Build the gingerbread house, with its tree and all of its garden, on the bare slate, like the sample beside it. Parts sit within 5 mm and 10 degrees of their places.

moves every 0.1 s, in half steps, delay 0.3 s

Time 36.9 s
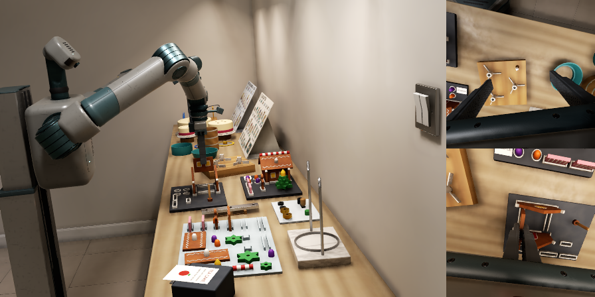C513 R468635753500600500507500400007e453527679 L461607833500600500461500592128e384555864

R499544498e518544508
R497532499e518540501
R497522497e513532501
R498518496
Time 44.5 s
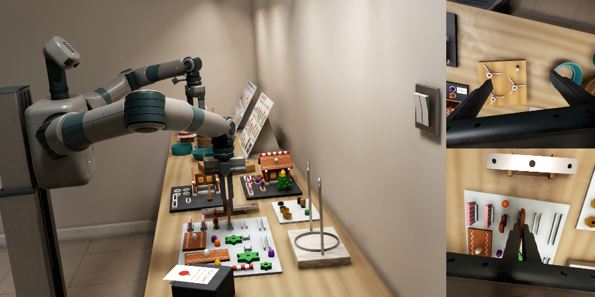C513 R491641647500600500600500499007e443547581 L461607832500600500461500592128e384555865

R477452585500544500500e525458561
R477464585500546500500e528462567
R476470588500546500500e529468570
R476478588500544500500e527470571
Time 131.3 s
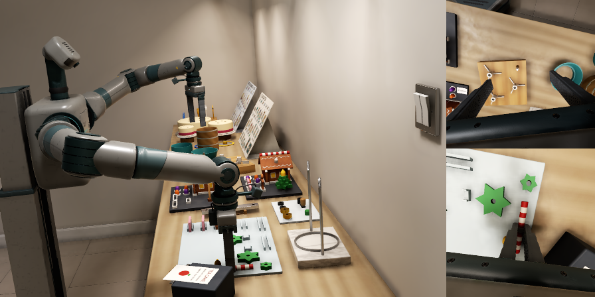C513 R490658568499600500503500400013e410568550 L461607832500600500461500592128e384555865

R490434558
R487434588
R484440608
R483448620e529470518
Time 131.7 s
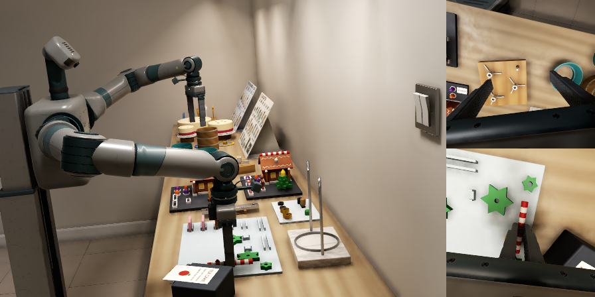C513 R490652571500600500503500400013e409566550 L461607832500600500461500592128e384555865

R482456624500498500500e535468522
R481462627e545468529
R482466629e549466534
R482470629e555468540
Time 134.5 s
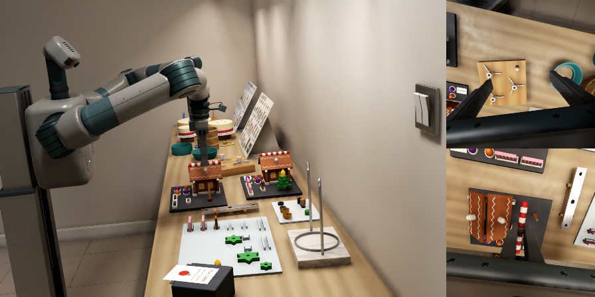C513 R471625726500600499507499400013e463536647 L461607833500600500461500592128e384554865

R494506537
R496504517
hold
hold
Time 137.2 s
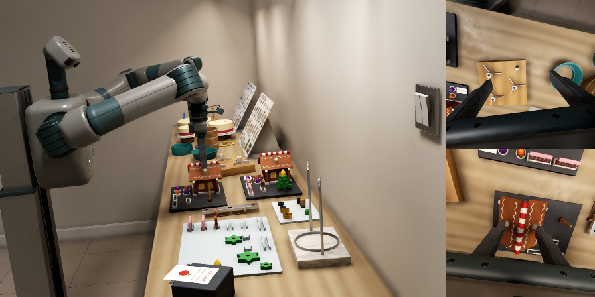C513 R469631742500600500507500400068e464541660 L461607833500600500461500592128e384554865

R501462487
R504456468500498500500
R509462438500496500500
R517472406500492500500
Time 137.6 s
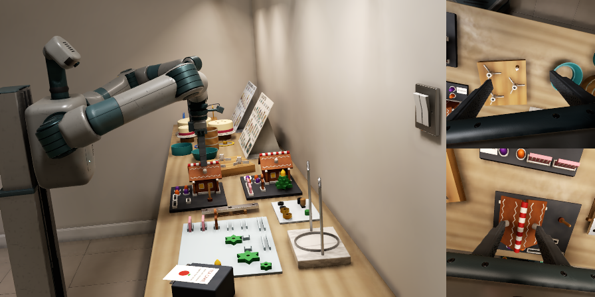C513 R469628742500600500507500400068e463539659 L461607833500600500461500592128e384554865

R523484384500490500500
R524494371499490503500e496500385
R525500368498490501500
R525504368498488501500
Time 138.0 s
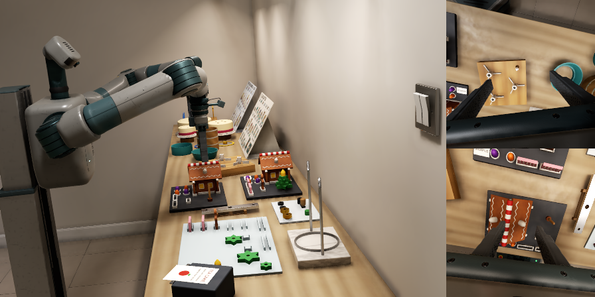C513 R472623728500600501511500401068e463537645 L461607833500600500461500592128e384554865

R525508368500488500500
R525512366500488500500
R525514366500490500500
R525514368498490501500e469522394
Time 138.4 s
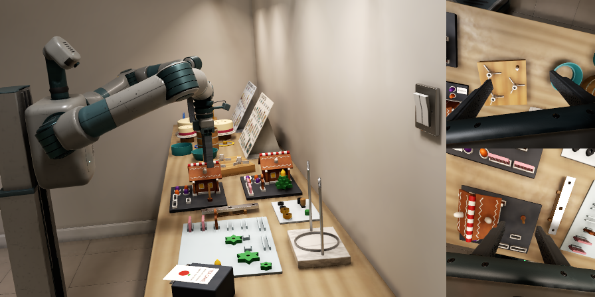C513 R477624706500600500518500402068e461538624 L461607833500600500461500592128e384555865

R526516370498490501500e464522398
R526516370498488501500e461524401
R525518368500488500500e457530401
R524520369500488500500e455532406
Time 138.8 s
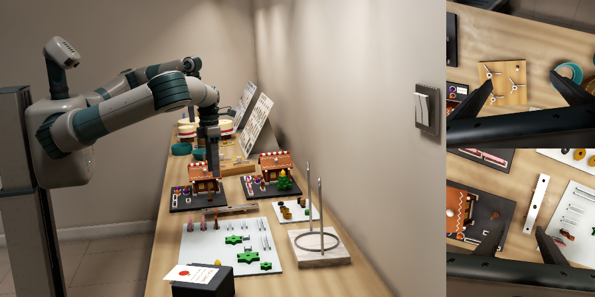C513 R482627680500600500525501403068e455542604 L461607833500600500461500592128e384555865

R524522369499490498500e453534413
R525522368499490498500e452534420
R526522370499490498500e450532426
R526522370500488500500e450532432
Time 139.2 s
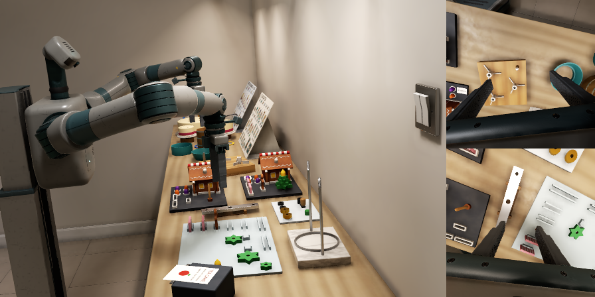C513 R486630661500600501531501405068e447547586 L461607832500600500461500592128e384554865

R524524371498488501500e450530436
R524524371498488501500
R524526371497490499500
R526526370499490498500
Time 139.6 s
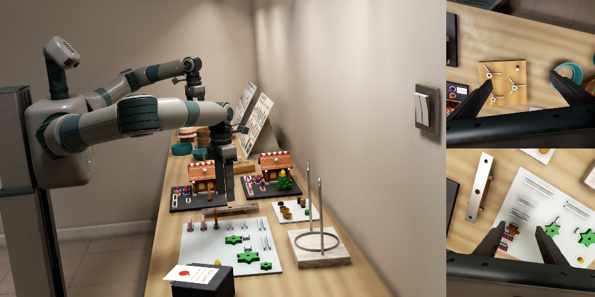C513 R491634638500600501538501407068e438552573 L461607832500600500461500592128e384555865

R524526371499490498500
R524528371500488500500e465524467
R525530373500488500500e470518474
R526530374499490498500
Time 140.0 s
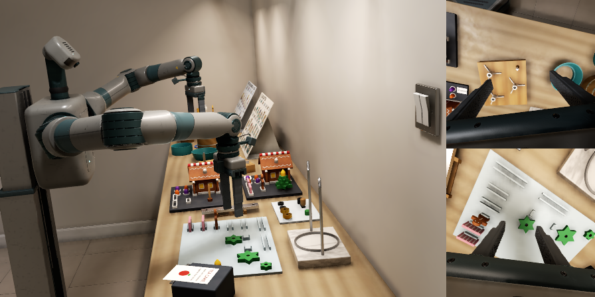C513 R496639616500600501544501410068e429558564 L461607832500600500461500592128e384555865

R524528386497490499500
R518526402497492499500
R513522427497494499500
R508518451499496498500
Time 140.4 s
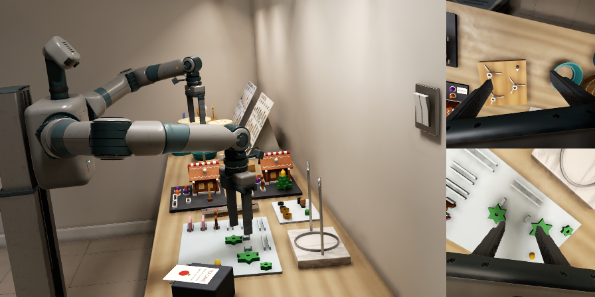C513 R500645594499600501550501413068e424562559 L461607832500600500461500592128e384555865

R504512472
hold
hold
hold
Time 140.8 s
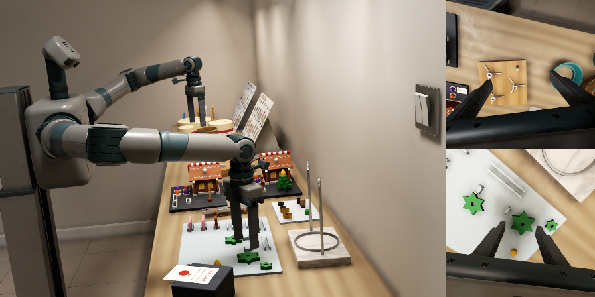C513 R502648584500600501552501415068e423564558 L461607832500600500461500592128e384555865

hold
hold
hold
R500496504
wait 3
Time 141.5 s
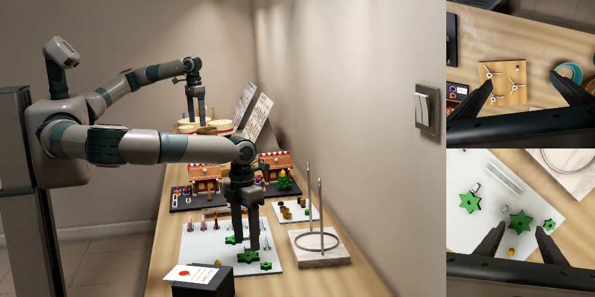C513 R503649583500600500552500415068e423565558 L461607832500600500461500592128e384555865

hold
R498512501
R498526501
R497540499
R497544499
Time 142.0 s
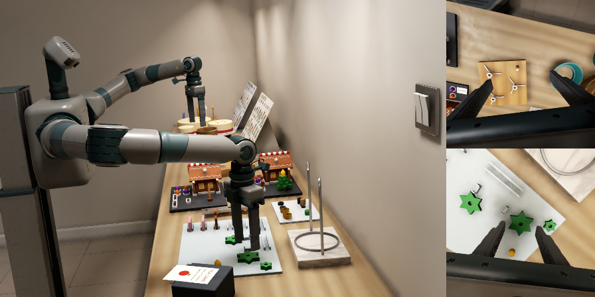C513 R503649584500600500552500415068e423565558 L461607832500600500461500592128e384555865

R497540499
R498528501
R498516501
hold
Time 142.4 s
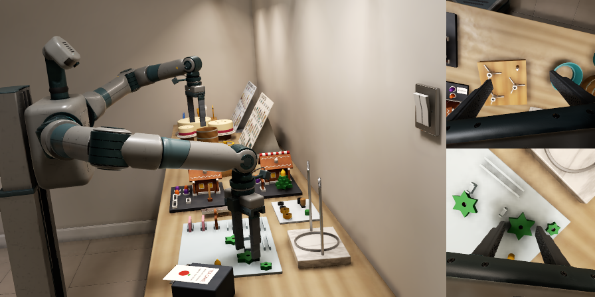C513 R503656584500600500552500415068e424567559 L461607832500600500461500592128e384555865

hold
hold
R497498499500500500497
R497498499500500500496
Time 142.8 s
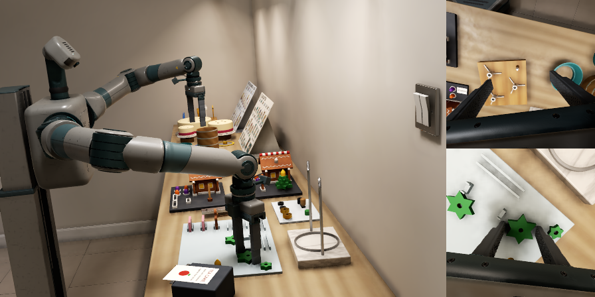C513 R503659584500600500552500415068e424568559 L461607832500600500461500592128e384555865

hold
R498496501500500500497
hold
R498496501500500500497
R498498501
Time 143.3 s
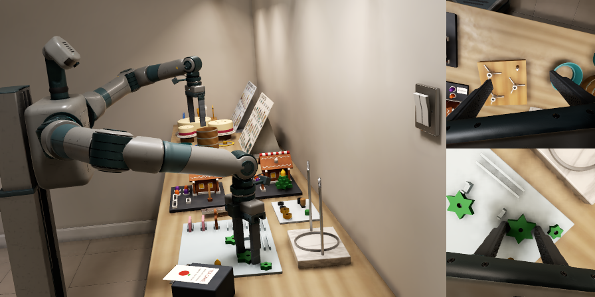C513 R503659584500600500552500415061e424568559 L461607832500600500461500592128e384555865

R498498501500500500497
hold
R498498501499500498497
hold
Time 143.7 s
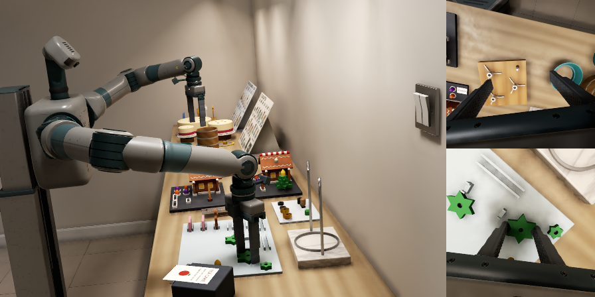C513 R503658584500600500552500415055e424568559 L461607832500600500461500592128e384555865

hold
R497496499
R498484501
R497466508
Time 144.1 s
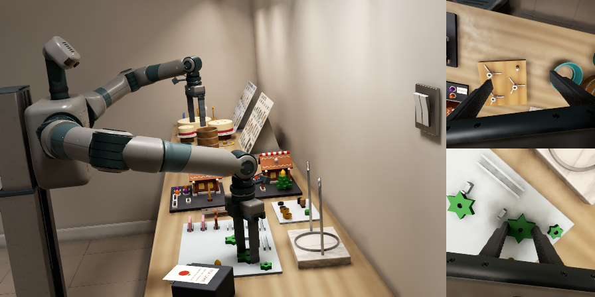C513 R503658584500600500552500415054e424568559 L461607832500600500461500592128e384555865

R493444529e504474505
R485430554
R480430582
R473438602
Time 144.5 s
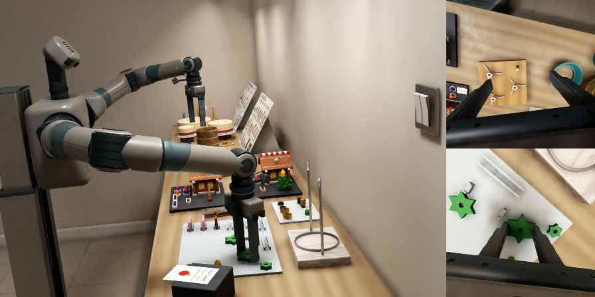C513 R503655585501600500552500415054e423566558 L461607832500600500461500592128e384554865

R470450616501498502500
R470458621
R470466625501498502500e541472537
R468472626e546470544
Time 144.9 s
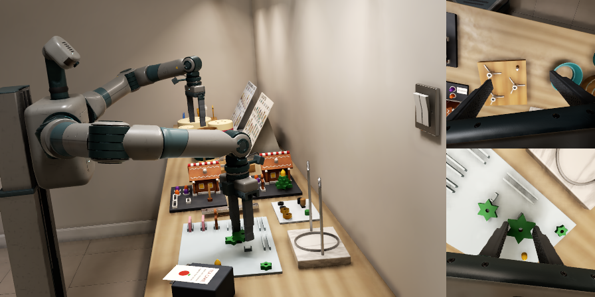C513 R499644599501600500552499415054e425561560 L461607832500600500461500592128e384554865

R469476628e548468547
R468480626
R469482628500498500500
R469486628
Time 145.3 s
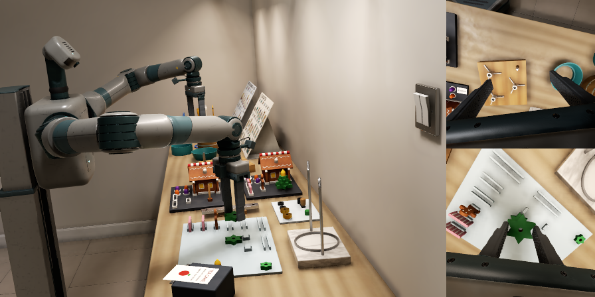C513 R494638621500600500553500415054e432556566 L461607832500600500461500592128e384555865

R467488629
R467490629503498501500e557476574
R466490627
R468492626
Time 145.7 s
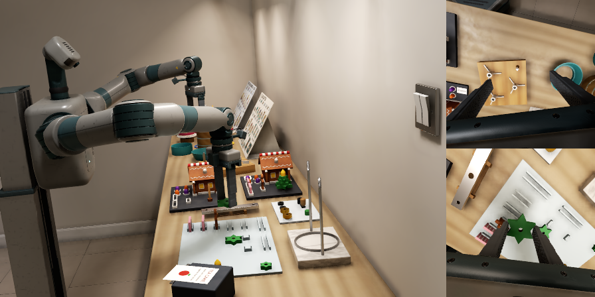C513 R489636643500600499554499416054e441552577 L461607832500600500461500592128e384555865

R469494628502498499500
R469498628
R469500628e552488604
R468500626e548488610
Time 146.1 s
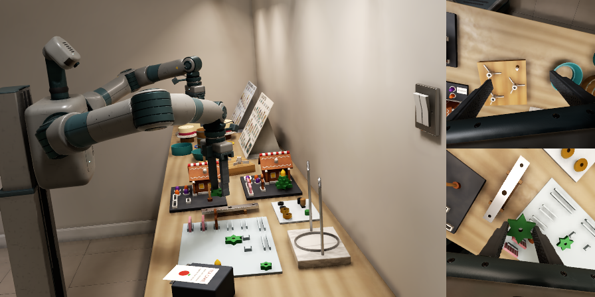C513 R484634665500600500554500416054e451548591 L461607832500600500461500592128e384555865

R468500626500498500500e544488616
R470504621e539494614
R474508604
R479510585
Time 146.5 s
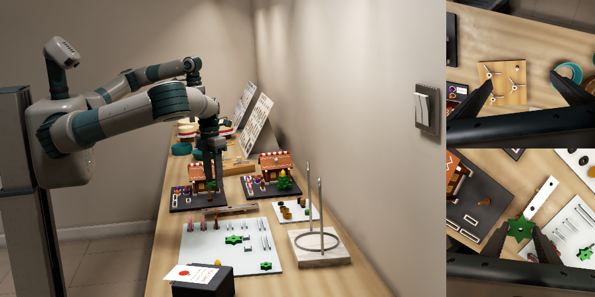C513 R479635688500600500555500416054e460546610 L461607833500600500461500592128e384555865

R483510559
R489508537
hold
R496502506502498499500
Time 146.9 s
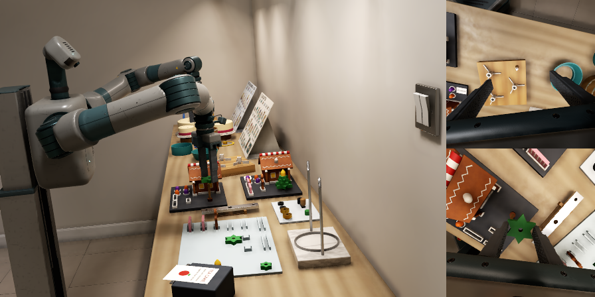C513 R474636707500600499556499417054e464546626 L461607833500600500461500592128e384554865

hold
hold
R498498496502500499500
hold
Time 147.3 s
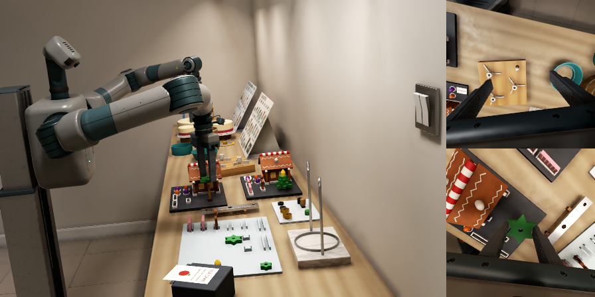C513 R474637709500600499556499417054e465547628 L461607833500600500461500592128e384554865

hold
R498510496
R498520494
R498528494501502502500
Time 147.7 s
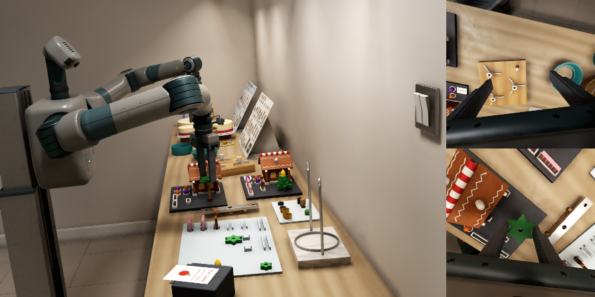C513 R474637709500600500556500417054e465547627 L461607833500600500461500592128e384554865

R498528496
R499536498
R499544498500500500500
R497552499
